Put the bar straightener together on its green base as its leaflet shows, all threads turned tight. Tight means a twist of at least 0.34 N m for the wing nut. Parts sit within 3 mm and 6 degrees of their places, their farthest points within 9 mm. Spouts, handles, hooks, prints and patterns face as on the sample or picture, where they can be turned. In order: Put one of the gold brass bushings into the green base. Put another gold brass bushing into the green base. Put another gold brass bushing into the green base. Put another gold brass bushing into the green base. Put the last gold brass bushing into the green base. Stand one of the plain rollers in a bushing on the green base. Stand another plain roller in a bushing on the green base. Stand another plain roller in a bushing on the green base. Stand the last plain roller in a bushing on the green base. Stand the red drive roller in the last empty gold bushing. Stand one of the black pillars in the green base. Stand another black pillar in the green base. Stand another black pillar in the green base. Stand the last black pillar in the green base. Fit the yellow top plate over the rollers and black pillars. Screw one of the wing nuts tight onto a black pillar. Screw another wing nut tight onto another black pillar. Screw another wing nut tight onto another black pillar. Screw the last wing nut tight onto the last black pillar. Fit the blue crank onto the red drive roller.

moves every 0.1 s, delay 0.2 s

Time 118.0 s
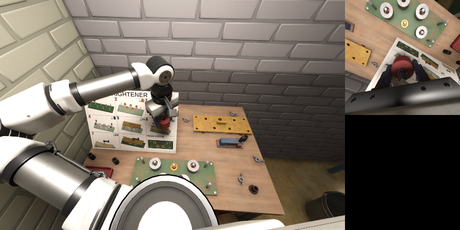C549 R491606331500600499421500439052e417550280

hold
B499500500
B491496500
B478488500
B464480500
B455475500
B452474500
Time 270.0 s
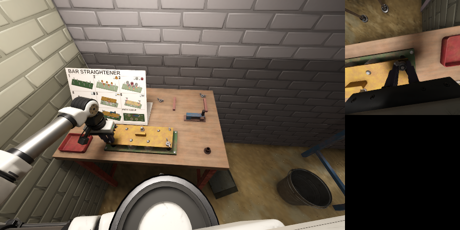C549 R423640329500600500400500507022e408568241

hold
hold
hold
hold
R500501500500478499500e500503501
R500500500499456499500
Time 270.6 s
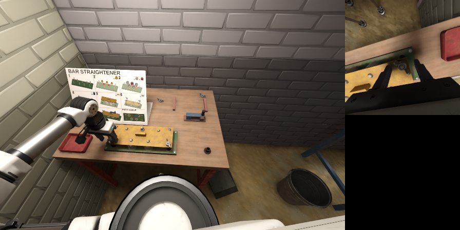C549 R423639329500600500401500512061e408568241

R500500500499444500500
R500500500500443500500
R500500500500443500500
R500500499500443500500e500501499
R500500500499443500500
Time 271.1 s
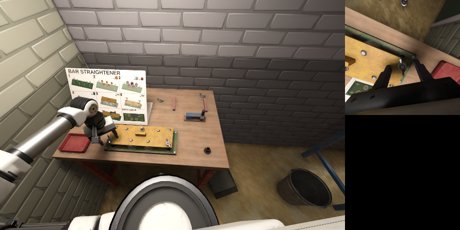C549 R423640329501600500422501438061e408568241

R500500500499443500500
R500500500500443500500
R500500500500443500500
R500500500500443500500
R500500500500443500500
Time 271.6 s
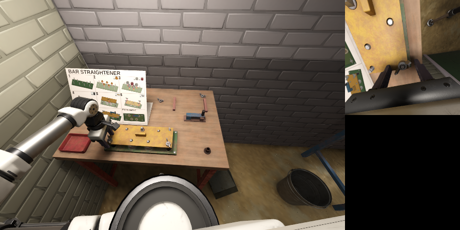C549 R423640329500600500510500401061e408567241

R500500500500444500500
R500500500500444500500
R500500500500443500500
R500500500500443500500
R500500500500443500500
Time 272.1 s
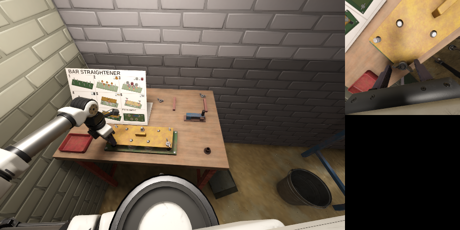C549 R423640329500600500589500454061e408565242

R500500500500443499500
R500500500500443499500
R500500500499443500500e500498500
R500500500499443500500
R500500500499443500500
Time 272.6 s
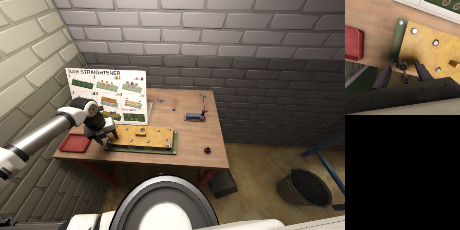C549 R423640329501600500586499551061e409562242

R500500500500443500500
R500500500500443500500
R500500500500443500500
R500500500499443500500
R500500500499444500500
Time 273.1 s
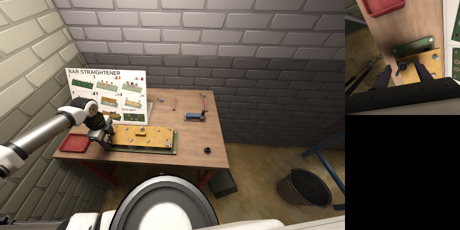C549 R423640329501600500503500600061e409559243

R500500500499443500500
R500500500500443500500e502493502
R500500500500447500500
R500500499500466500500
R500499500500486500500
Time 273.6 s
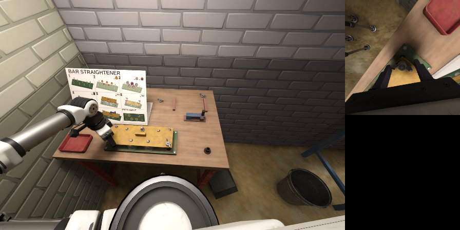C549 R423640329501600500418501557061e410555244

hold
R500500500500500500460
R500500500500500500460
R500500500500500500460
hold
R500500500500500500460
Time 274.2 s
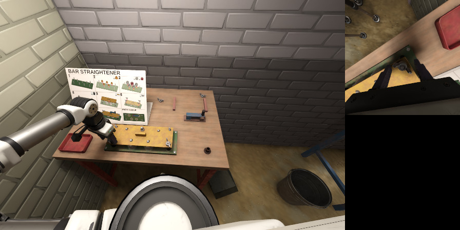C549 R423639329501600500408501538061e410553244

R500500500500500500460
R500500500500500500470
hold
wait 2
R499500500500522500500
R499500500500545500500
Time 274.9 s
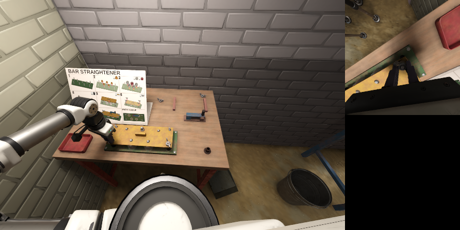C549 R423639329501600500408501538022e410553244

R499500500500556500500e497512496
R499500500500556500500
R499500500501556500500
R499500500501557500500
R499500500501557500500
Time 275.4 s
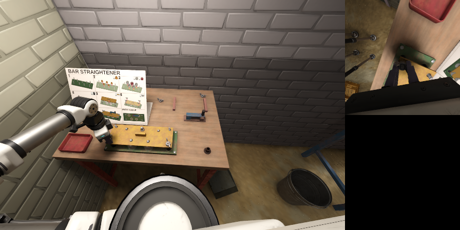C549 R423640329501600500462501593022e409558243

R499500500501557500500
R500500500501556500500
R499500500501556500500
R499500500501557500500
R499500500501557499500
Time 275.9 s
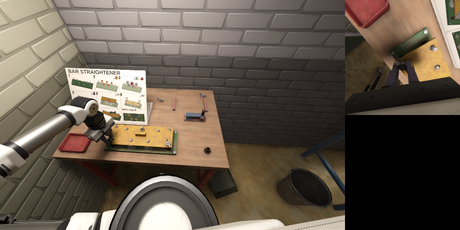C549 R423640329500600499549500587022e409560243

R499500500501557499500
R499500500501556499500e499509497
R499500500501556499500
R499500500501557499500
R499500500501557499500
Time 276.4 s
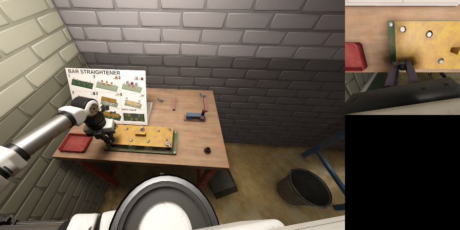C549 R423640329500600499600500506022e408562243

R499500500501557499500
R499500500500556499500
R499500500500556500500
R499500500500557500500
R499500500500557500500
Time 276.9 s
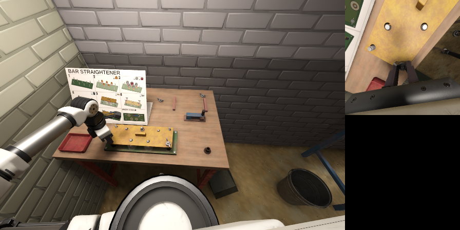C549 R423640329500600500559500420022e408565242

R499500500500557500500
R499500500500557500500
R499500500500557500500e499507497
R499500500501553500500
R499500500500534500500
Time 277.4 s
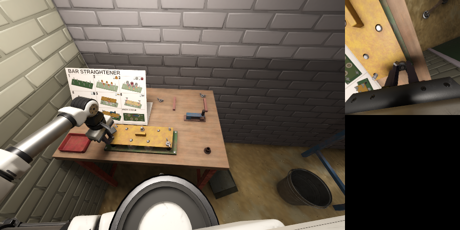C549 R423640329500600500464500407022e408566242

R499500500500515500500
hold
hold
R499500500500503500518
hold
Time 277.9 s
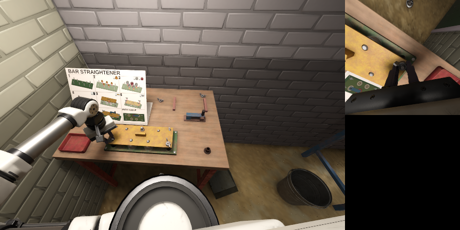C549 R423640329500600500425500434022e408568241

hold
hold
hold
hold
hold
R500494500
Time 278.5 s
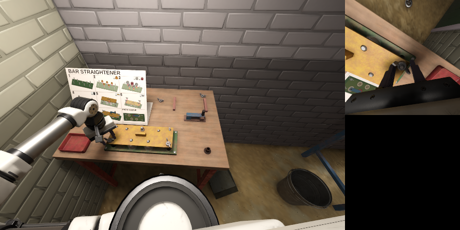C549 R423640329500600500424500435040e408568241

R501487501
R502479502500498500500
R504476503500496500493
R508481506500492500500
R512489510500488500500
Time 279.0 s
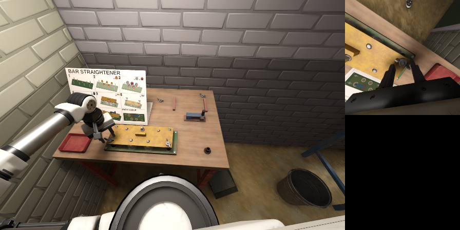C549 R424634330500600500425500434040e408566241

R515494512500484500500
R516496513500482500500
R517498513500481500500
R516499513500481500500
R516499513500481500500
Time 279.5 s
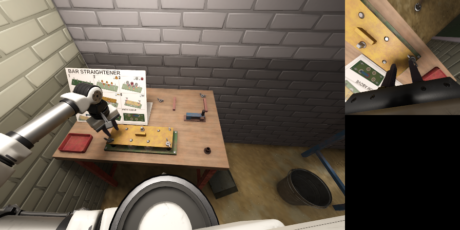C549 R430629335500600500443500418033e408562247

R517499513500481499500
R517500513501482499500
R516501514501482500500
R516501514500482500500
R516500513500481500500
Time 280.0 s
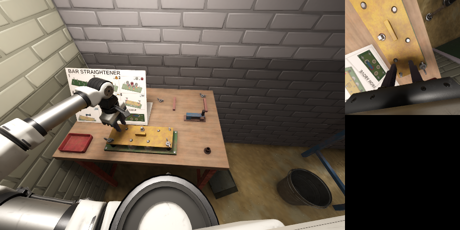C549 R440629342501600501476501403033e409560258

R516500512500482500500
R515501512500484500500
R513501511500489500500
R511501509500493500500
R507501505
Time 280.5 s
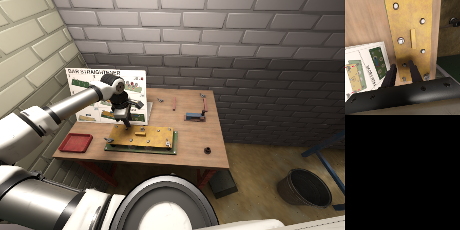C549 R447629348500600500504500400033e411558265

hold
R500500500
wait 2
B502495500
B505487500
B508477500
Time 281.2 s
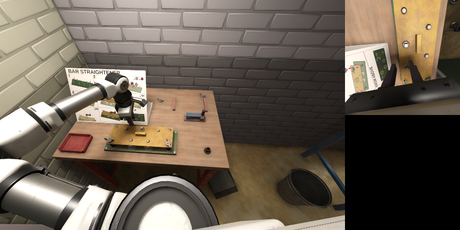C549 R449629350500600500508500400033e412558269

B511470500
B512464500
B513462500
B513463500
B512467500
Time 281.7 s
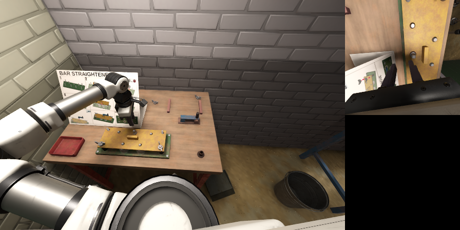C549 R449629350501600500507500400033e412558269

B509473500
B506481500
hold
hold
R499500500
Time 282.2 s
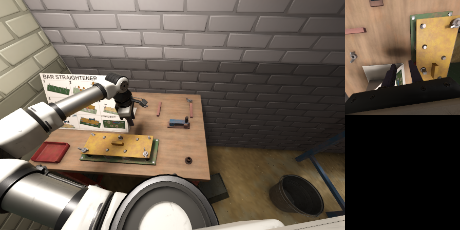C549 R449629350500600500507500400033e411558269

hold
hold
hold
hold
R506500504500499500500
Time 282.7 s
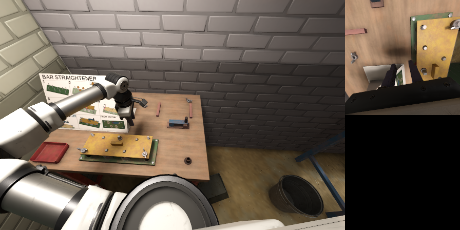C549 R449629350500600500508500400033e411558269

R512500510500497500500
R520500516500492500500
R523500519500486500500
R523500519500482500500
R520500517500480500500
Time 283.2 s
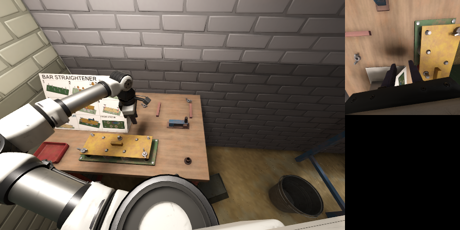C549 R454629354500600500513500401033e413558274

R518500515500480500500
R518500515500480500500
R518501515500480500500
R518501515501480500500
R518501514501480500500
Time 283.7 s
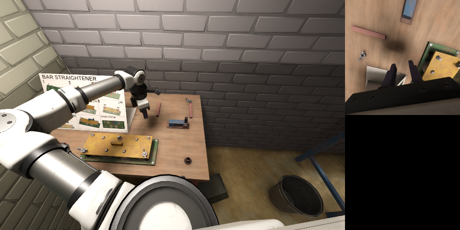C549 R464629362500600500545500411033e418557286

R517500514500480500500
R517500514500481500500
R517501515500481500500
R518501515500480500500
R518501515500480500500
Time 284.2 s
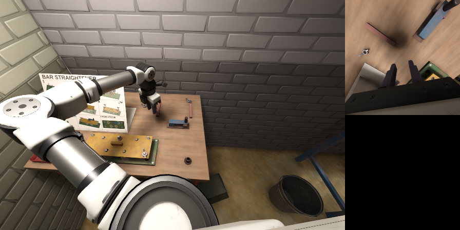C549 R473629370500600500573500432033e424556296

R518501514500480500500
R518501514500480500500
R518501514501480500500
R518501514501480500500
R517501515500480500500
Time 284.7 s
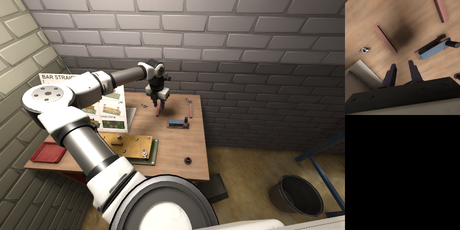C549 R483630377500600500592500462033e431555305

R518501515500480500500
R518502515500481500500
R517502514500481500500
R517502514500480500500
R518502514501480500500
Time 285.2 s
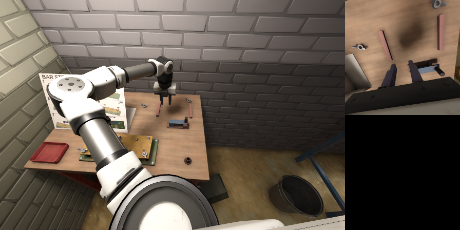C549 R492631385500600500600500496033e439555313

R518502515501480500500
R518502515500480500500
R518503514500480500500
R518503514500480500500
R517503515500480500500
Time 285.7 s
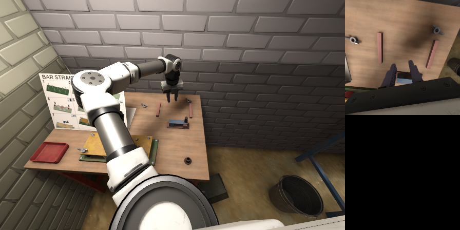C549 R501632392500600500595500531033e448556321

R517503515500481500500
R517504514501481500500
R517504514501480500500
R517504514500480500500
R518505514500480500500
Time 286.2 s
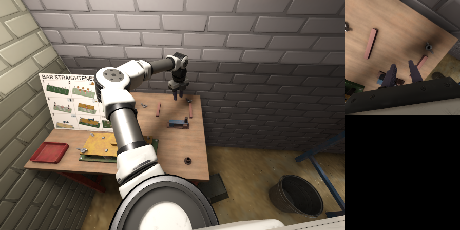C549 R510634399500600500578500562033e458558327

R518506514500480500500
R517506514501480500500
R517506514501481500500
R517508515500481500500
R519513516500482500500
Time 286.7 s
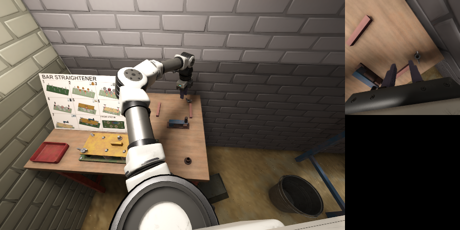C549 R519636406500600499551500586033e470561332

R519517515500484500500
R514518511501489500500
R508516507
R503510503
R501504501500500500500
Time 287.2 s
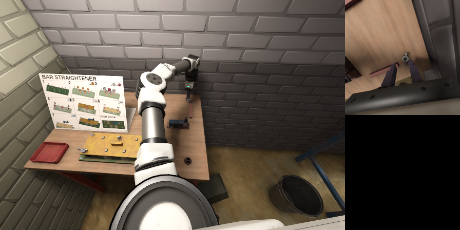C549 R528644414500600500524500597033e484569337

hold
hold
hold
hold
R499504501
R499510503500501500500
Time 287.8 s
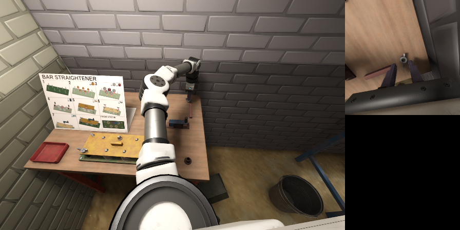C549 R528646414500600500523500597033e485570337

R500518502500502500500
R500522501500503500500
R500520500
R500514500
R500507500
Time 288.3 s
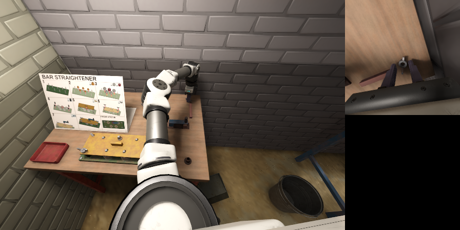C549 R528653415500600500526500596033e486574337

hold
hold
R500500500500500500467
hold
hold
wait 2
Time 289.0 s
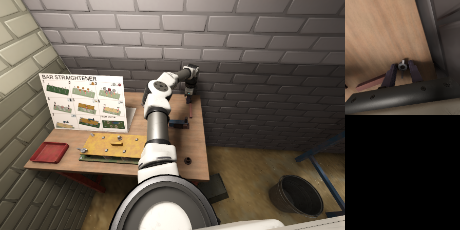C549 R528656415500600500526500596032e487576338

hold
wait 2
R500493500
R500484499
R497469496500499500500
R494458492
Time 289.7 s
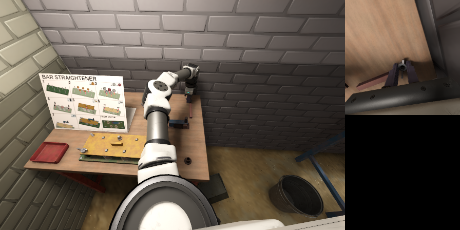C549 R528654415500600500526500596021e487575337

R488454483500498499500
R482457474500496500500
R475464465499495500500
R472471459499496500500
R469480455499496500500
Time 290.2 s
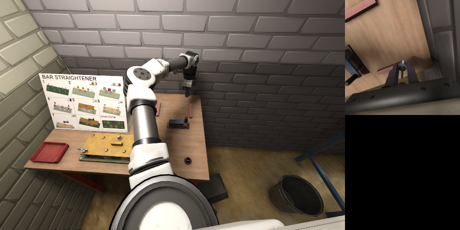C549 R522634407500600501522499597021e475561334

R468486454499496500500
R468491453499496499500e454486468
R468494452499496499500e453495466
R468497452499496500500e453503464
R467499453499496500500e456507463
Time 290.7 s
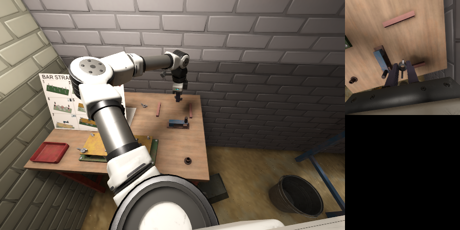C549 R507625384500600501516499599021e451547319

R467501453499496500500e460502459
R467502452499495500500e466496457
R468502452499495500500e469496455
R468503453499496500500e466511453
R468506453500496500500e468514450
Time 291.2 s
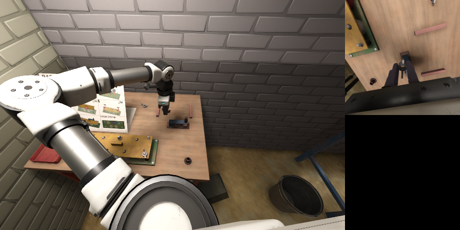C549 R490625360500600500508500600021e429547300

R468508454500496500500
R470511456500497500500
R474514461499498500500
R482516474
R490515487499499500500
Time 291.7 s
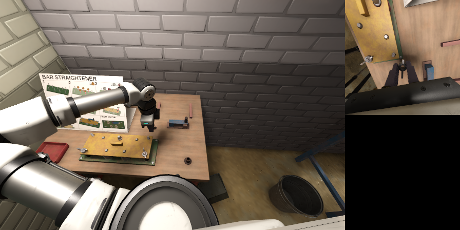C549 R473629335500600500501500600021e414551270

R497509495
hold
R500500500
hold
hold
R499503502
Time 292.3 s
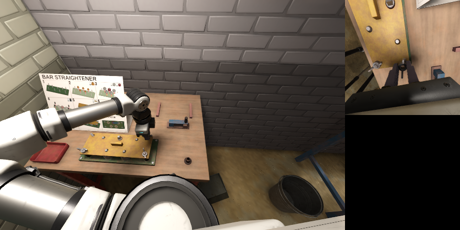C549 R470633332500600500500500600021e412552266

R499505504
R499507504
R500507502
R500507500
R500507500
